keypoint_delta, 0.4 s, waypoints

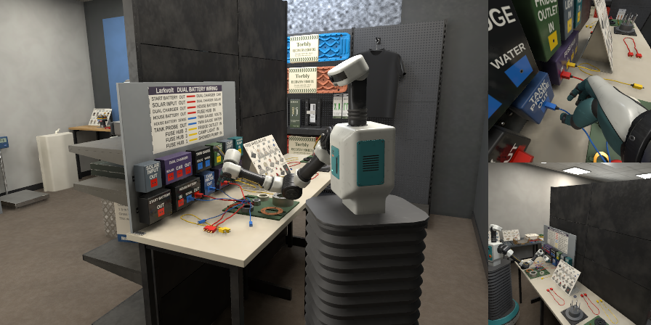R -131 489 1789, -53 81 24, 44 3 90, 18, tips 14 24 125, 15 70 126, 6 44 74, -10 40 66, -21 39 60. Base. Camera 1453, 0 21 98, 100 2 0

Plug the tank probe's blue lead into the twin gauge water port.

R483486454512503428478506427t500500500i500500500m500499499r500500500l501500499 B500500500
